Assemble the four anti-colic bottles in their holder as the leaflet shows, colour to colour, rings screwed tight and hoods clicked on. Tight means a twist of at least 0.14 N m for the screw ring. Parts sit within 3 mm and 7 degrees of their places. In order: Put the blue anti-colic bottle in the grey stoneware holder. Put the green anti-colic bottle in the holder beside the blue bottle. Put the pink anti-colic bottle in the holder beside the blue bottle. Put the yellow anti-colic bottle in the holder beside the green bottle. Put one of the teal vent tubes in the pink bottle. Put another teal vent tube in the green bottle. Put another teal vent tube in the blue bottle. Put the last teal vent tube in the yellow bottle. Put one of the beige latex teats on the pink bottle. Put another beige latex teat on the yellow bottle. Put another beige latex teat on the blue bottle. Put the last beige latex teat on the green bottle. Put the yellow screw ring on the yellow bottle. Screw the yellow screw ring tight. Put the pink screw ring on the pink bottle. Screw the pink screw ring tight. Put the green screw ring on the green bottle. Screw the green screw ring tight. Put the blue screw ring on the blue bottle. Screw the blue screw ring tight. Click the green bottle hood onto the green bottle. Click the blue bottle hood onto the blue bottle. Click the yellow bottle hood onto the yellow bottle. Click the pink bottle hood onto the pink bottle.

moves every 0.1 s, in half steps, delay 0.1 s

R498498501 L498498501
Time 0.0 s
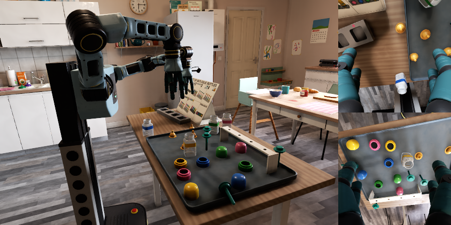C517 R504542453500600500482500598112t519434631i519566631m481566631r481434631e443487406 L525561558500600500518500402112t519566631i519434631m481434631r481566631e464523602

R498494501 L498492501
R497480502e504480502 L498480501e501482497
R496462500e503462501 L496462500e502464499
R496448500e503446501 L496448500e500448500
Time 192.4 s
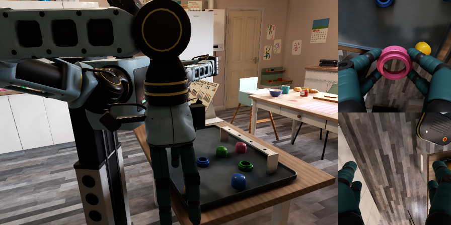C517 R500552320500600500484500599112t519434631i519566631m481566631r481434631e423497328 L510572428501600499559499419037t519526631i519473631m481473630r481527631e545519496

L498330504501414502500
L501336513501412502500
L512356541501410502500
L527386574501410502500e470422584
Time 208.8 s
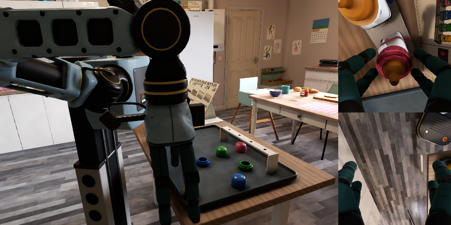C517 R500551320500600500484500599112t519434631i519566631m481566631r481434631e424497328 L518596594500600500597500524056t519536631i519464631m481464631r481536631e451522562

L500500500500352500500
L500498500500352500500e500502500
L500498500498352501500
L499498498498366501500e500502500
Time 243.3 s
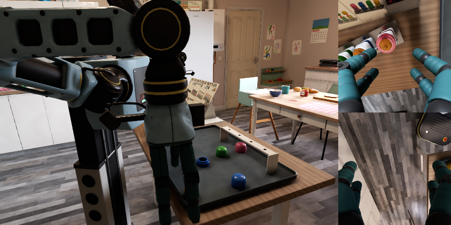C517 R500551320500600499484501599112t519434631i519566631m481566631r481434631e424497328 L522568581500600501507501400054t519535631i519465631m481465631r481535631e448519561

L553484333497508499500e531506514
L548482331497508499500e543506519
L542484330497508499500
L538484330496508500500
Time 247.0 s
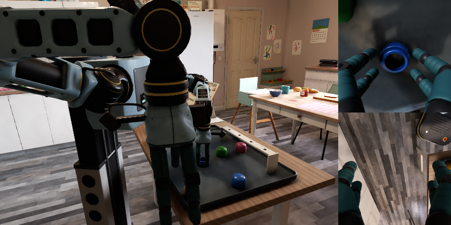C517 R500551320500600500484500599112t519434631i519566631m481566631r481434631e423497328 L532616449499600500482500402054t519535631i519465631m481465631r481535631e536548524

L499518503
hold
hold
Lt500494500i500506500m500506500r500494500
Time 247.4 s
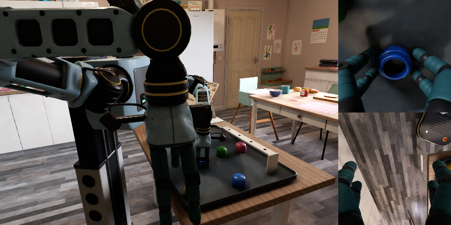C517 R500552320500600500484500599112t519434631i519566631m481566631r481434631e423497328 L532619449499600500482500402054t519535631i519465631m481465631r481535631e536549524

Lt500488500i500512500m500512500r500488500
Lt500488500i500512500m500512500r500488500
Lt500490500i500512500m500512500r500489500
Lt500499500i500504499m500505499r500496499
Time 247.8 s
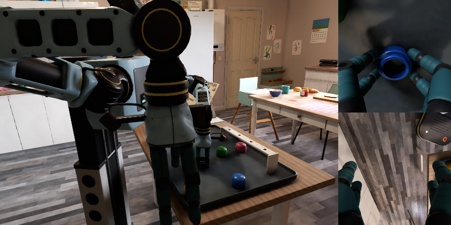C517 R500552320500600500484500599112t519434631i519566631m481566631r481434631e423497328 L532619449500600500482500402038t519526631i519472632m481472632r481527632e536549524

Lt499495498i500511497m500512497r500489497
Lt499491496i500516494m500517494r500484494
Li500515495m500516495r500484495
hold
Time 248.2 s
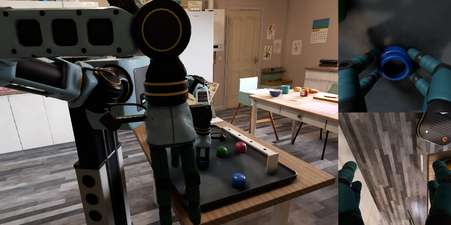C517 R500552320500600500484500599112t519434631i519566631m481566631r481434631e423497328 L532619449500600500482500402036t519526630i519474631m481473631r481527631e536549524

L497500502t500491498
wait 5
L498500504
L499500505
hold
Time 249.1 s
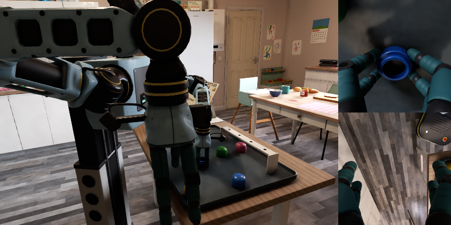C517 R500552320500600500484500599112t519434631i519566631m481566631r481434631e423497328 L532619449500600500482500402036t519526630i519474631m481473631r481527631e536549524

hold
hold
L498472501
L498442501499496498500
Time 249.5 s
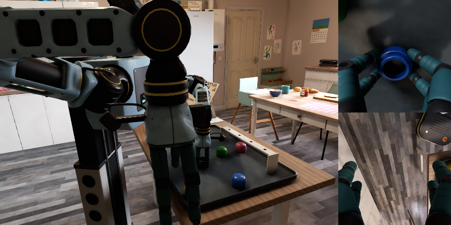C517 R500552320500600500484500599112t519434631i519566631m481566631r481434631e423497328 L532619449499600500482500402036t519526630i519474631m481473631r481527631e536549524

L498400501499478498500
L499368503500458500500
L499346503501440502500e517442502
L499334503501428502500e519436496
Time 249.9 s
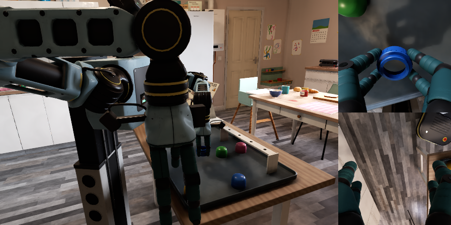C517 R500552320500600500484500599112t519434631i519566631m481566631r481434631e423497328 L532600449500600499501499400036t519526630i519474631m481473631r481527631e537542526

L497330502501420502500e519432493
L497328502501412502500e519424484
L497330502501406502500e517402485
L499330505501402502500e507380492
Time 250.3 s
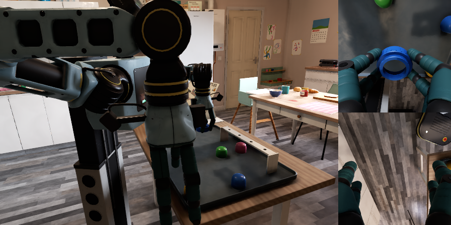C517 R500552320500600500484500599112t519434631i519566631m481566631r481434631e423497328 L532572449500600499546499411036t519526630i519474631m481473631r481527631e540530525

L498338520501400502500e492380507
L498354540501398502500e474388531
L500386579501396502500e449414571
L499420614499394503500e428452602
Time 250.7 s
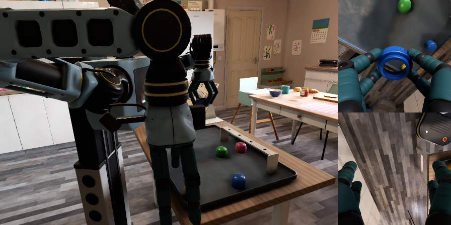C517 R500552320500600500484500599112t519434631i519566631m481566631r481434631e423497328 L533548455501600500587499450036t519526630i519474631m481473631r481527631e537511529

L500458639499392503500e409490622
L497486650499390503500e394516624
L495506651501390502500
L494518649501390502500
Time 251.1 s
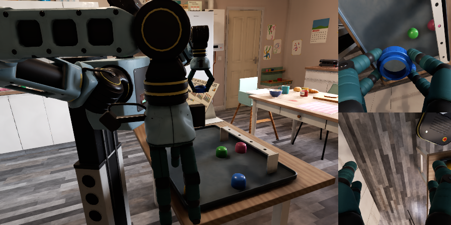C517 R500551320500600500484500599112t519434631i519566631m481566631r481434631e423497328 L533543477500600498600500509036t519526630i519474631m481473631r481527631e521512550

L490524647502390503500
L489528645502390503500
L485530645504390502500
L485530645503390501500
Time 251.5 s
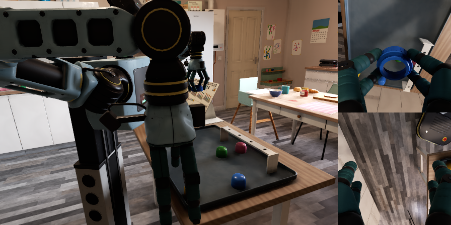C517 R500551320500600500484500599112t519434631i519566631m481566631r481434631e423497328 L532548501500600498576501565036t519526630i519474631m481473631r481527631e497520564

L480530646503390501500
L480530646503390501500e347524510
L476532646503390501500e347500496
Re501496502 L475532649503390501500e350466481
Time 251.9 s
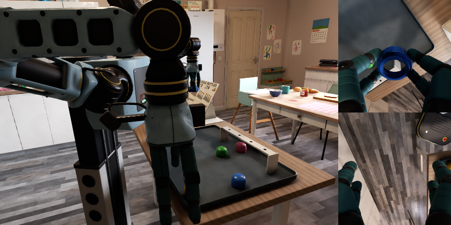C517 R500551320500600500484500599112t519434631i519566631m481566631r481434631e424497328 L530553524501600498524502597036t519526630i519474631m481473631r481527631e472525567

L472530651504390502500e366444469
L471528653505390501500e385446465
L469528657504390500500e410460464
L465530659504390500500e429478469
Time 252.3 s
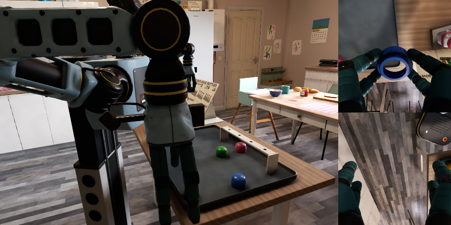C517 R500551320500600500484500599112t519434631i519566631m481566631r481434631e424496328 L526558548500600498464502593036t519526630i519474631m481473631r481527631e452518562

L461532664504390500500e448484475
L456534664503392501500e467490482
L453536666503396501500e479488487
L452536664503400501500e493494495
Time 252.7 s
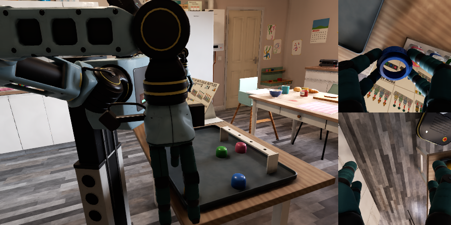C517 R500551320500600500484500599112t519434631i519566631m481566631r481434631e424496328 L520563574501600498417502556036t519526630i519474631m481473631r481527631e446516559

L448536665505406501500e503496501
L446536661505412501500e517500509
L445546652505420501500e524508514
L449558639504430502500
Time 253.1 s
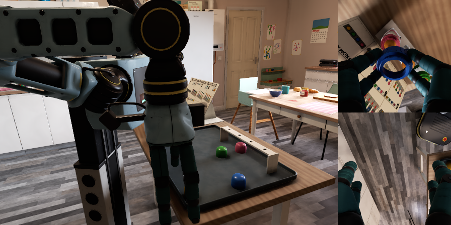C517 R500551320500600500484500599112t519434631i519566631m481566631r481434631e424496328 L513570601500600499400501509036t519526630i519474631m481473631r481527631e448516560

L462566601503448501500
L473566562504466500500
L487548529504482500500
hold
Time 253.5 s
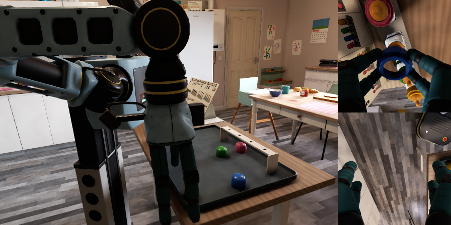C517 R500551320500600500484500599112t519434631i519566631m481566631r481434631e424496328 L508580614500600499401500486036t519526630i519474631m481473631r481527631e452518562

hold
hold
hold
hold
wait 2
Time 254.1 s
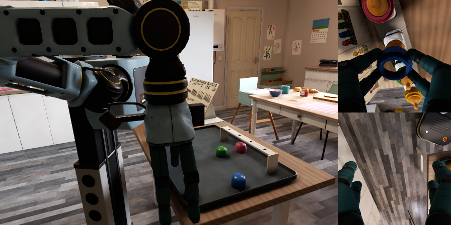C517 R500551320500600500484500599112t519434631i519566631m481566631r481434631e424496328 L508581614500600501401500484036t519526630i519474631m481473631r481527631e452519562

L501500497
hold
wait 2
L498520497
L495542496498500501500
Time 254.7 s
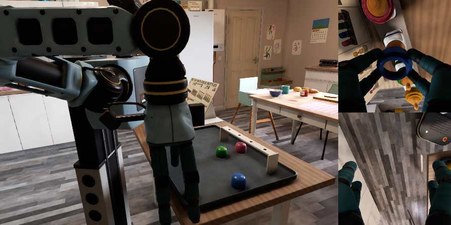C517 R500551320500600500484500599112t519434631i519566631m481566631r481434631e424496328 L508582614500600501401500484036t519526630i519474631m481473631r481527631e452519562

L495558496
L496562498e507518505
L499554498e504522502
L499542498e504518502
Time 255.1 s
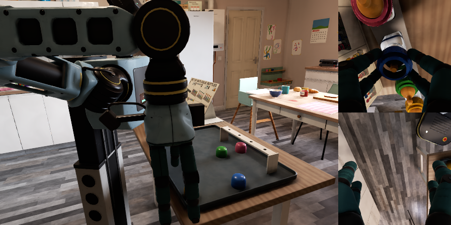C517 R500551320500600500484500599112t519434631i519566631m481566631r481434631e424496328 L507592614500600500401500484036t519526630i519474631m481473631r481527631e452521563

L500526500
hold
hold
hold
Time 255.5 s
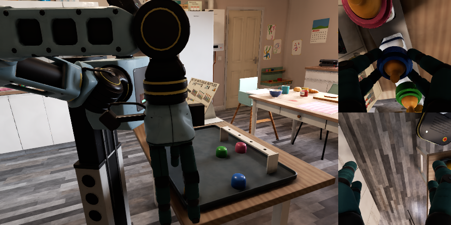C517 R499551320500600500484500599112t519434631i519566631m481566631r481434631e424496328 L507595614500600500401500484036t519526630i519474631m481473631r481527631e453522563

L500502500
hold
L500502500500516500500
L500502500500544500500
L500502500500580500500
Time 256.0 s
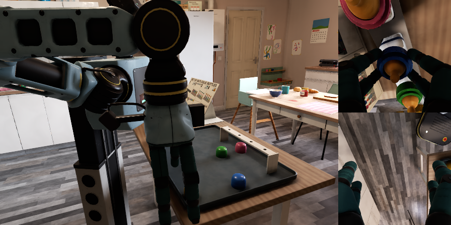C517 R499551320500600500484500599112t519434631i519566631m481566631r481434631e424497328 L507595614500600500400500493036t519526630i519474631m481473631r481527631e453522563

L500502500500612500500e501504502
L500502500500634500500
L500502500500644500500e498512501
L500502500500648500500
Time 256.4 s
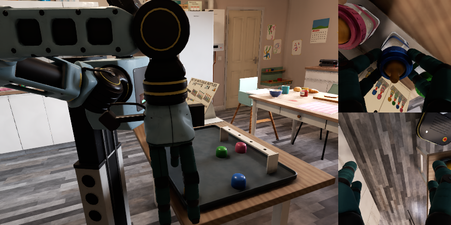C517 R499551320500600500484500599112t519434631i519566631m481566631r481434631e424496328 L507595614500600500418500557036t519526630i519474631m481473631r481527631e452523563

L500502500498650501500
L500502500498650501500e504506502
L500502500500650500500
L500502500500650500500e497508499
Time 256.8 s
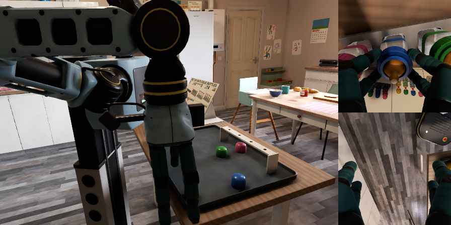C517 R499551320500600500484500599112t519434631i519566631m481566631r481434631e424496328 L507595614500600500487501599036t519526630i519474631m481473631r481527631e453524563

L500502500500650500500
L500502500501650502500
L500502500500650500500e501502502
L499502498500650500500
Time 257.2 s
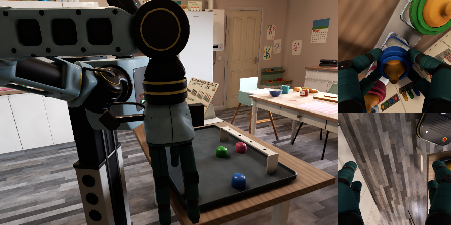C517 R499551320500600500484500599112t519434631i519566631m481566631r481434631e424496328 L507595614500600500566500575036t519526630i519474631m481473631r481527631e453524563

L499502498500650500500e496506500
L500502500500650500500
L500502500500650500500e501506502
L499502498500650500500
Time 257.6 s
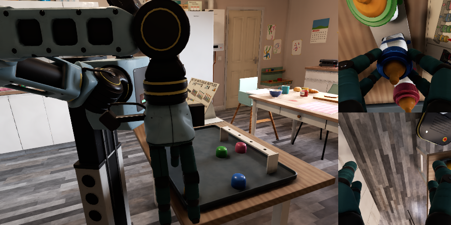C517 R500551320500600500484500599112t519434631i519566631m481566631r481434631e424497328 L507595614500600500600500501036t519526630i519474631m481473631r481527631e453525563

Re499502498 L501502497500650500500e497508499
L499502498500650500500
L499502498500650500500t500492499i499514497r499484495
L499502498500650500500e500504500
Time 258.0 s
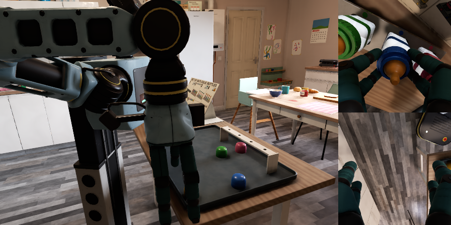C517 R500551320500600500484500599112t519434631i519566631m481566631r481434631e424497328 L507595614500600500568500426036t519526630i519474631m481473631r481527631e453525563

L499502498500650500500
L499502498500636500500e501508502
L499502498498610501500
L499502498498576501500t500496499i500507498m500508498r500492498
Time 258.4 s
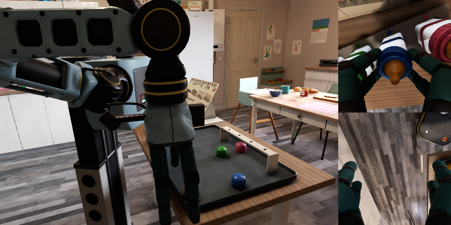C517 R500551320500600500484500599112t519434631i519566631m481566631r481434631e424497328 L507595614500600500497500400036t519526631i519473631m481473631r481527630e452526563

L500502500498544501500t500501500i500501500m500501500r500501500
Lt500502500i500498500m500498500r500502500
Lt500504500i500496500m500496500r500504500
L499502498500502500500t500509500i500492500m500492500r500508500
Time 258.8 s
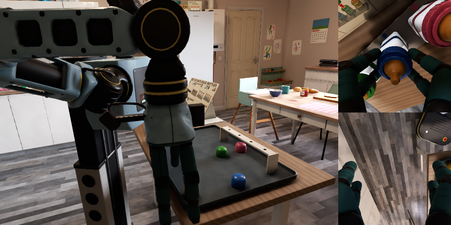C517 R500551320500600500484500599112t519434631i519566631m481566631r481434631e424497328 L507595614499600500479500402041t519528631i519471631m481470631r481529631e453526563

Lt499510500i500491500m500491500r500508500
Lt499506500i500494500m500495500r500505500
Li500498500
L499498498500484500500
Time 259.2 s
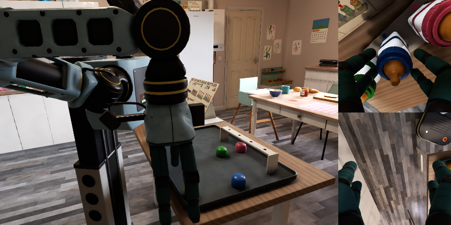C517 R500551320500600500484500599112t519434631i519566631m481566631r481434631e424497328 L507596614500600500478500402057t518537631i519464631m481464631r481536631e452526563

L500498500500454500500
L500498500500418500500e499502498
L500500500500388500500
L499500498500368500500e500502500
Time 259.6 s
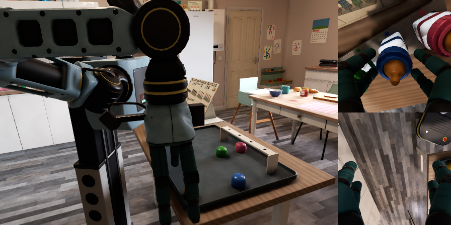C517 R500551320500600500484500599112t519434631i519566631m481566631r481434631e424497328 L507595614500600500516500401057t518537631i519464631m481464631r481536631e453526563

L499500498500356500500
L499498498501352502500e499500498
L499498498501352502500
L500498500503352501500
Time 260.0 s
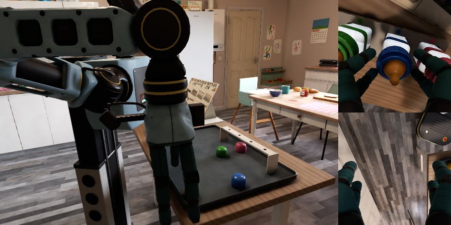C517 R500551320500600500484500599112t519434631i519566631m481566631r481434631e424497328 L507595614499600499583500444057t518537631i519464631m481464631r481536631e453525563

L500500500502352499500e499498498
L500500500502352499500
L499500498500352500500e499502498
L499498498500350500500
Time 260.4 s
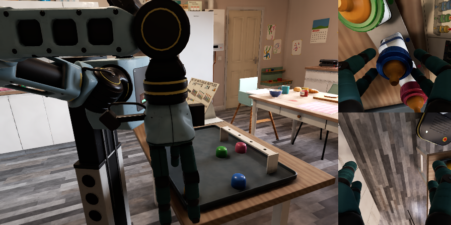C517 R500551320500600500484500599112t519434631i519566631m481566631r481434631e424497328 L507596614500600500597500524057t518537631i519464631m481464631r481536631e453525563

L499498498500350500500e501498502
L500498500500352500500
L500498500500352500500e501500502
L499500498500352500500
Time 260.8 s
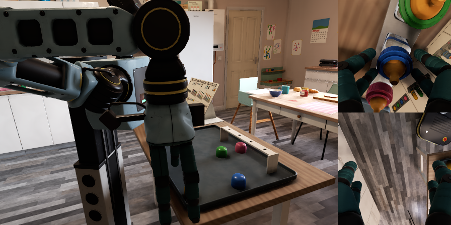C517 R500551320500600500484500599112t519434631i519566631m481566631r481434631e424497328 L507595614500600500546500589057t518537631i519464631m481464631r481536631e453524563

L499500498500352500500e501500502
L499500498500366500500
L500498500500390500500
L500498500500424500500t500488500i500512500m500512500r500488500
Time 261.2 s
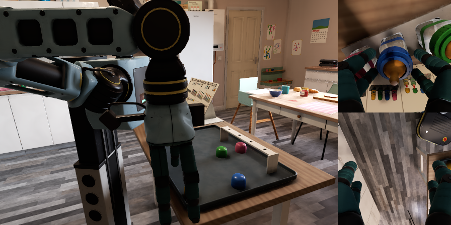C517 R500551320500600500484500599112t519434631i519566631m481566631r481434631e424497328 L507595614500600500472500596057t518537631i519464631m481464631r481536631e452523563

L500498500500456500500
Lt500488500i500512500m500512500r500488500
Lt500498500i500502500m500502500r500498500
Lt500497499i500507498m500507498r500494499
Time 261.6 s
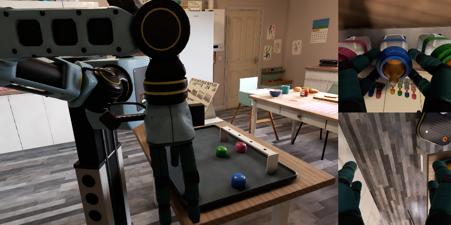C517 R500551320500600500484500599112t519434631i519566631m481566631r481434631e424497328 L507595614500600500454500589040t518527631i519471632m481471632r481528631e453523563

Lt500493498i500514496m500514496r500488497
Lt500490497i500517495m500517495r500484495
Lm500516496
hold
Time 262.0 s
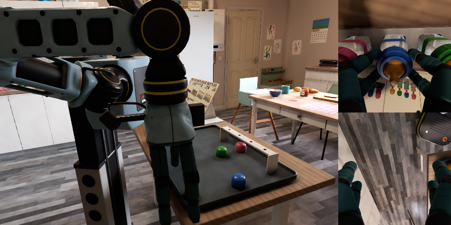C517 R500551320500600500484500599112t519434631i519566631m481566631r481434631e424497328 L507595614500600500454500589038t519527630i519473631m481472631r481527631e453523563

hold
L499498498500532500500e498510501
L499500498500564500500
L499500498500600500500
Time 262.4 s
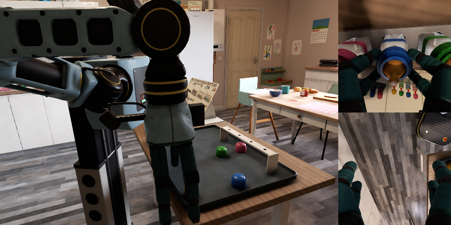C517 R500551320500600500484500599112t519434631i519566631m481566631r481434631e424497328 L507595614500600500467500594038t519527630i519473631m481472631r481527631e453524563

L499500498500624500500e501504502
L499500498500640500500
L501500497500646500500e499506503
L499500498500648500500
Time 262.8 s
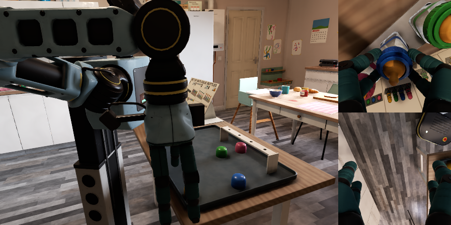C517 R500551320500600500484500599112t519434631i519566631m481566631r481434631e424497328 L507596614500600500539500592038t519527630i519473631m481472631r481527631e453524563

L499500498500648500500e498506501
L499500498500650500500
L499500498500650500500e498504501
L499500498500648500500
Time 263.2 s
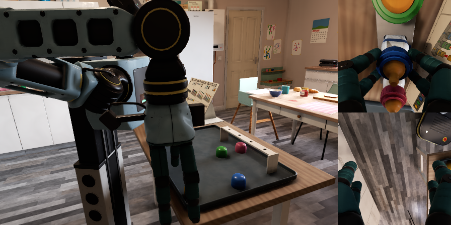C517 R500551320500600500484500599112t519434631i519566631m481566631r481434631e424497328 L507596614500600500595500532038t519527630i519473631m481472631r481527631e453525563

L500500500500648500500e500506500
L500500500500648500500
Re499504498 L500500500500650500500e500508500
Re500494500 L499500498500650500500
